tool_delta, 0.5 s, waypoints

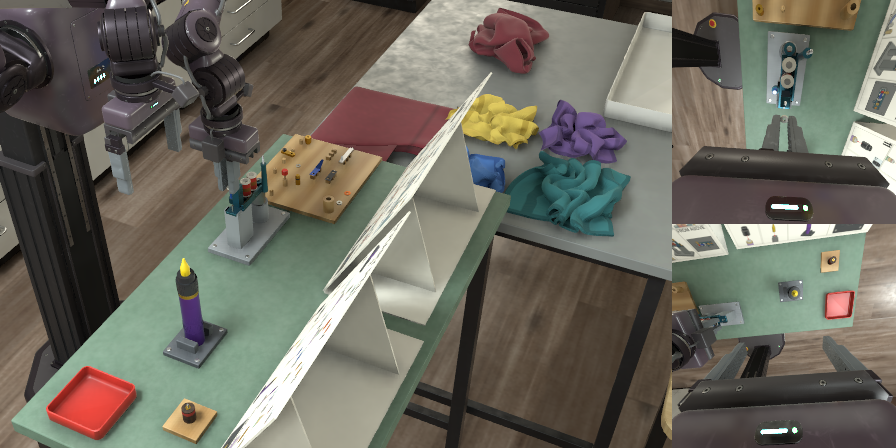R -269 720 1017, 0 100 0, -44 0 -90, 110. L -185 887 1192, 0 100 1, 90 0 -43, 11. Base. Camera 1047, 0 63 77, 100 0 0

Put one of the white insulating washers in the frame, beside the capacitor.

R500499500500500500500 L501500516500499500497 B500500500
